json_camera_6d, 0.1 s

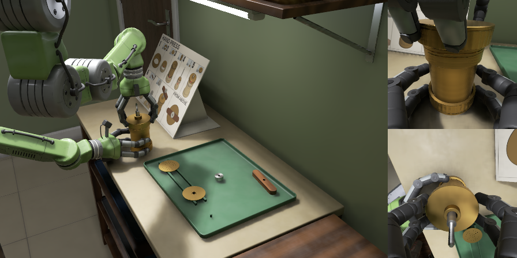R -182 -34 1284, 3 88 47, 96 -16 22, 66, tips 19 -41 147, 18 41 146, -18 41 147, -18 -41 146. L -184 39 1318, 77 -14 63, 63 34 -70, 65, tips 18 41 147, 18 -40 147, -18 -42 147, -18 42 147. Base. Camera 683, -3 -88 -47
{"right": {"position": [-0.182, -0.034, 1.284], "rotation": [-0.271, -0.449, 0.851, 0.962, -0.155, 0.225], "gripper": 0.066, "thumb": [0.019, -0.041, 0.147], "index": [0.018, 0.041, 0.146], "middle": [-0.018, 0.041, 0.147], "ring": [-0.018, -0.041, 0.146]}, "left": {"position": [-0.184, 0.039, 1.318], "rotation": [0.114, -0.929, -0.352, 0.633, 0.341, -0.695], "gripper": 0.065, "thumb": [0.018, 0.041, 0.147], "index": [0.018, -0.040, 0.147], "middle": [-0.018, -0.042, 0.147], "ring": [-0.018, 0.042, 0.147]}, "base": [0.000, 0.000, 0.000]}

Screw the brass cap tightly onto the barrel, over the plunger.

{"right": {"position": [-0.183, -0.031, 1.285], "rotation": [-0.272, -0.450, 0.851, 0.962, -0.155, 0.225], "gripper": 0.051, "thumb": [0.019, -0.021, 0.143], "index": [0.018, 0.008, 0.139], "middle": [-0.018, 0.008, 0.139], "ring": [-0.018, -0.006, 0.138]}, "left": {"position": [-0.184, 0.039, 1.317], "rotation": [0.115, -0.929, -0.353, 0.633, 0.342, -0.694], "gripper": 0.065, "thumb": [0.018, 0.041, 0.147], "index": [0.018, -0.040, 0.147], "middle": [-0.018, -0.002, 0.136], "ring": [-0.018, 0.002, 0.136]}, "base": [0.000, 0.000, 0.000]}
